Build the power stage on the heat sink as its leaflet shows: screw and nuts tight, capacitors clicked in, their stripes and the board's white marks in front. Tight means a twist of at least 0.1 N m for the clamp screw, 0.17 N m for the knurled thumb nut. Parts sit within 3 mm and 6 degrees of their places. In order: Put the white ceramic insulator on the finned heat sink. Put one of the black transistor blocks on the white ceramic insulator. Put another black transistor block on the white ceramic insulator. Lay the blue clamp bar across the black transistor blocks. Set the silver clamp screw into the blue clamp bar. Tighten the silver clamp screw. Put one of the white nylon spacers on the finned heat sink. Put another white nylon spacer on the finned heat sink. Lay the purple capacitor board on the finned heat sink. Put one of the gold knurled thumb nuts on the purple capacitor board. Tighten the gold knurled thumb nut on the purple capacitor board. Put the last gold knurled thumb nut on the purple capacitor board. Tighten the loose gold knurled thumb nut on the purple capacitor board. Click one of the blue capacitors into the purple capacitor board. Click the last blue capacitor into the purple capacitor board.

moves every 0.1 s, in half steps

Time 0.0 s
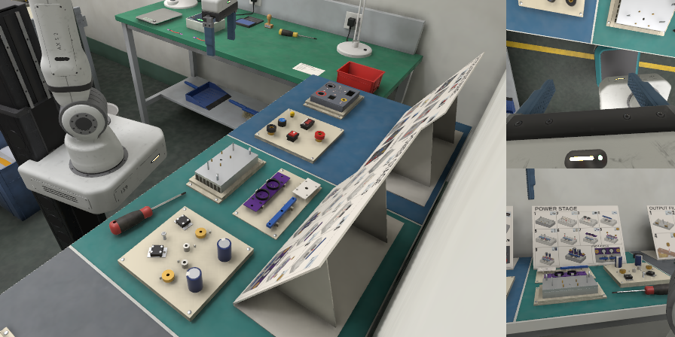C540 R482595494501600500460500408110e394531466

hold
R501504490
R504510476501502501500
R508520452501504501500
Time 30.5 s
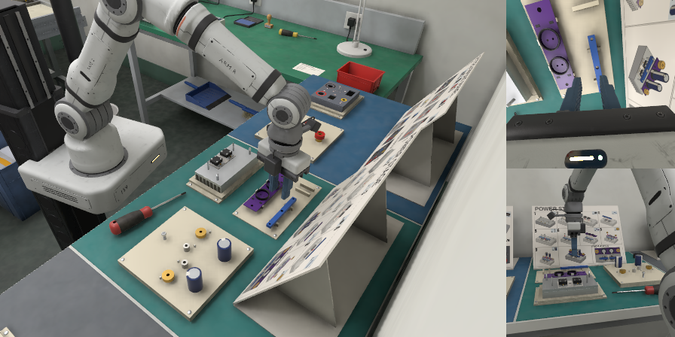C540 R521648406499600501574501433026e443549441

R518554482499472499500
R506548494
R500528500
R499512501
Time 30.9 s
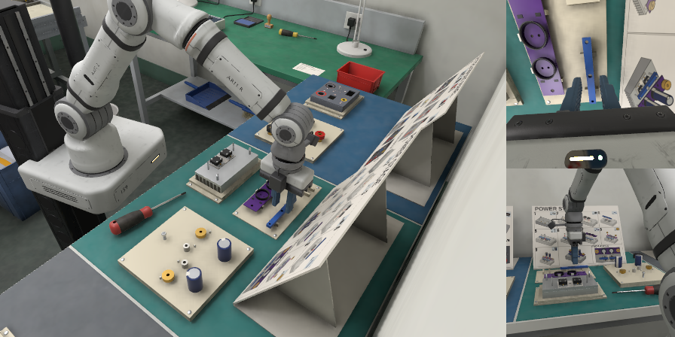C540 R523656405500600500579500439026e448553438

R501502501
hold
hold
hold
R499508501
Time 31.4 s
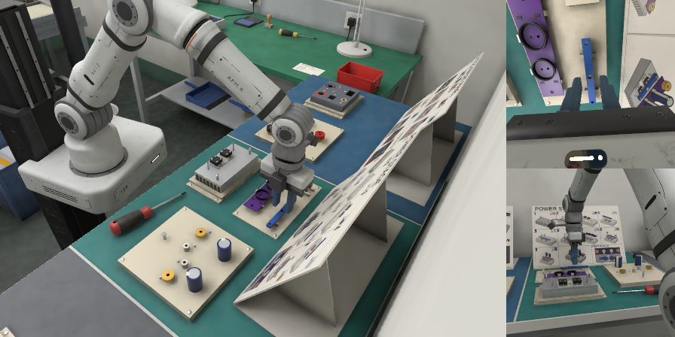C540 R523656405500600500579500439026e448553438

R500518503
R500524503
R501522501
R500514500
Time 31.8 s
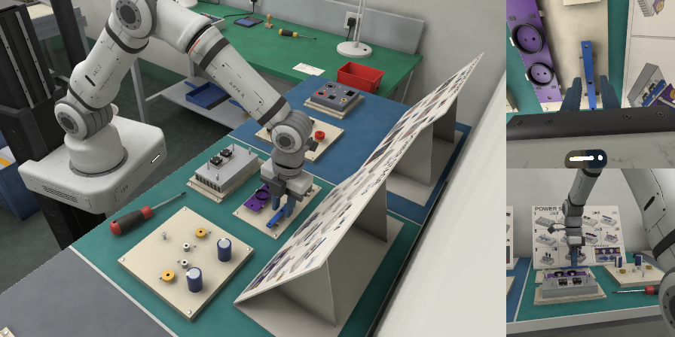C540 R523661405500600500579500439026e450555438

hold
R499502501
R499500501500500500481
R500500500
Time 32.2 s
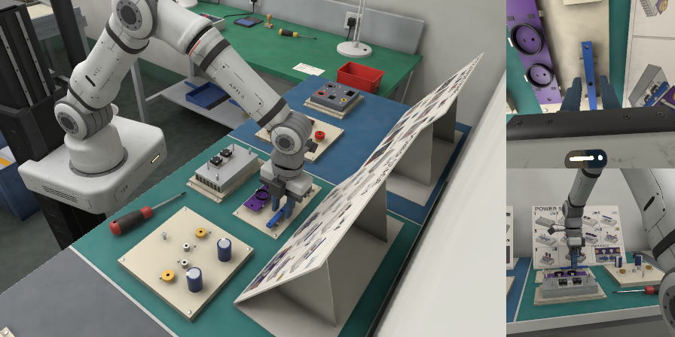C540 R523661405500600500579500439026e450555438

hold
hold
hold
hold
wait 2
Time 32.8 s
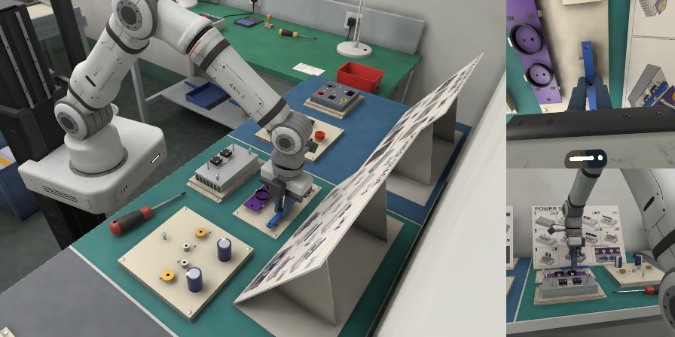C540 R523661405500600500579500439012e450555438

R500484500500500500504
R499464501
R497436503
R492420509
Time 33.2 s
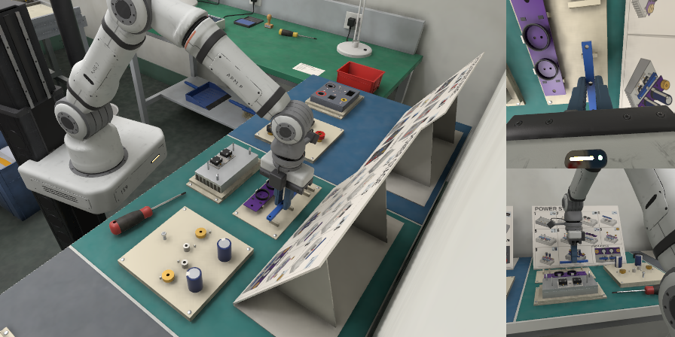C540 R522653406500600500579500439012e448553439

R475428528
R455450551
R434474575
R423488587
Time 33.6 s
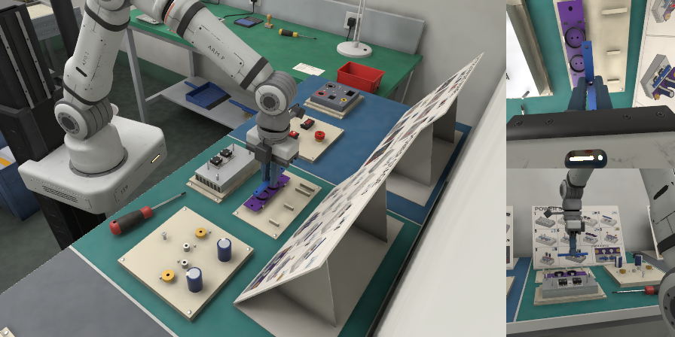C540 R512644417500600500579500439012e437545446

R416496594
R414498595
R416500594
R417500592
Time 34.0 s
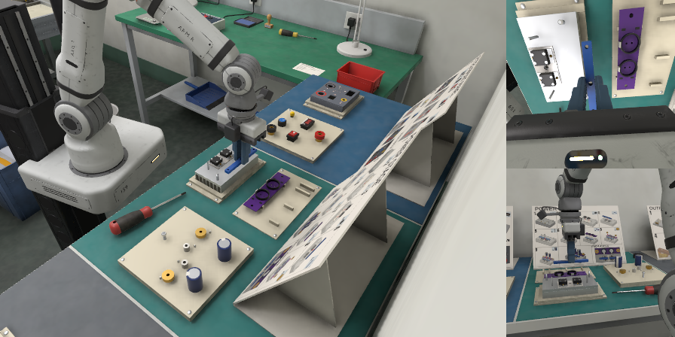C540 R495644435500600499579499439012e422536456

R425500581
R440502567
R459512544
R479518524
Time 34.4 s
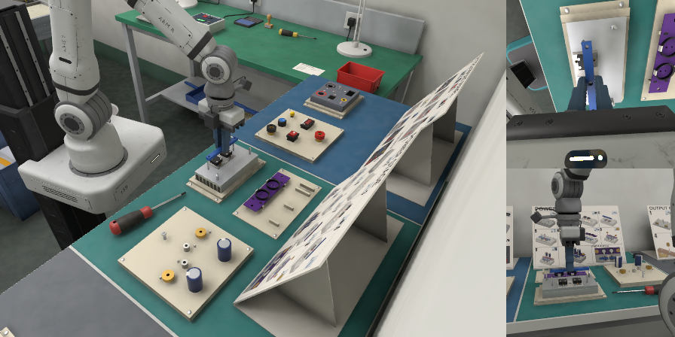C540 R485645447500600500579499439012e410533461

R493516510
hold
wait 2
R499500499
R497502500
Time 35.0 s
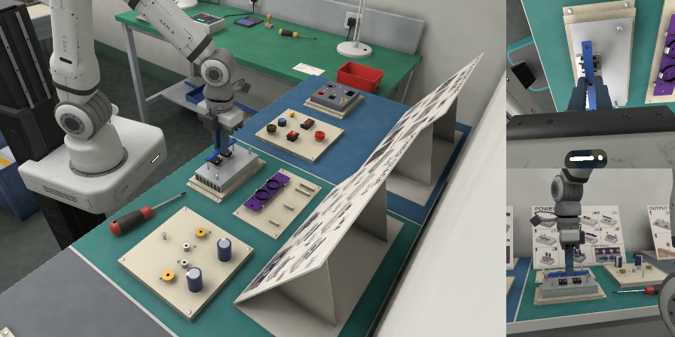C540 R484647448500600500579500439012e411533462

R497504500
R500508500
R500510500
R500512500
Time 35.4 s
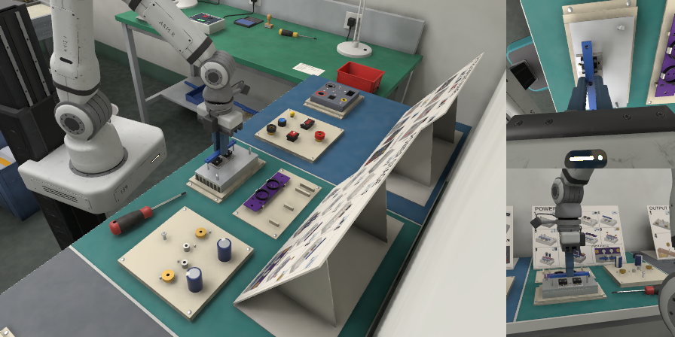C540 R483649448500600500579500439012e412533461

R500512500
R500512500
R500510500
R500506500
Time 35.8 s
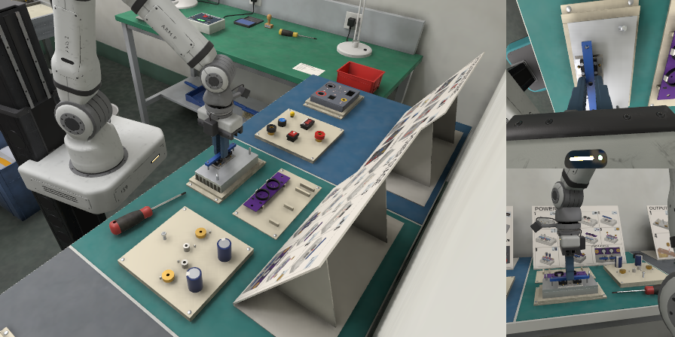C540 R484651448500600500579500439012e413534461

hold
hold
R500500500
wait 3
R500500500500500500510
R500500500500500500508
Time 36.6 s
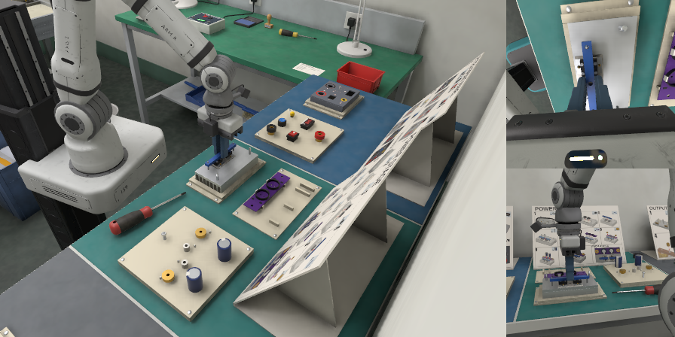C540 R484651448500600500579500439012e413534461

hold
hold
R500494500
R499478499
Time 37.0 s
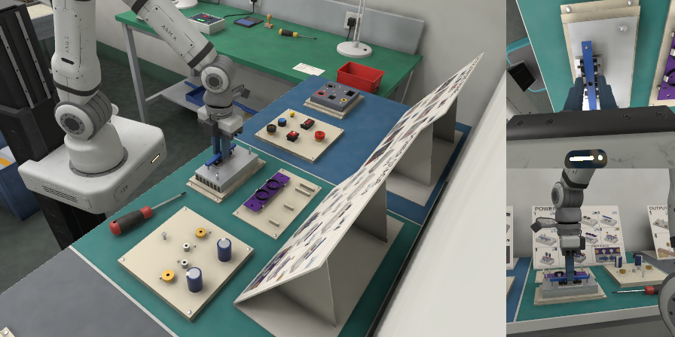C540 R484651448500600500579500439020e413534461

R494466489500502500500
R483466460500508500500
R469476429500518500503
R456486400500530500500
